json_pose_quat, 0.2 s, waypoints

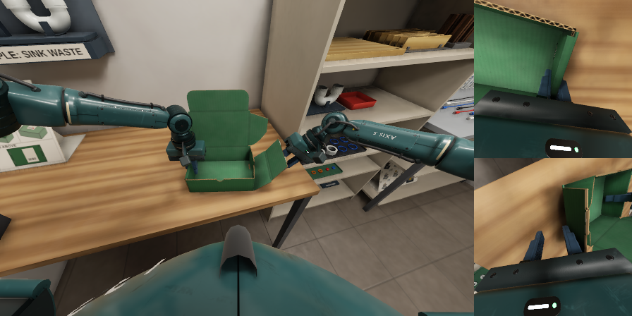R 487 -144 52, -3 63 -77, -5 77 63, 38. L 480 161 28, 0 0 -100, -3 100 0, 9. Base. Head 0 45. Camera 110 0 461, 71 0 -71, 1 -100 0
{"right": {"position": [0.487, -0.144, 0.052], "rotation": [0.004, 0.028, -0.942, -0.336], "gripper": 0.038}, "left": {"position": [0.480, 0.161, 0.028], "rotation": [0.002, -0.016, 1.000, 0.001], "gripper": 0.009}, "base": [0.000, 0.000, 0.000], "head": [0.006, 0.785]}

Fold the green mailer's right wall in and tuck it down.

{"right": {"position": [0.486, -0.129, 0.061], "rotation": [0.004, 0.028, -0.939, -0.344], "gripper": 0.064}, "left": {"position": [0.480, 0.160, 0.025], "rotation": [-0.002, -0.018, 1.000, 0.002], "gripper": 0.000}}
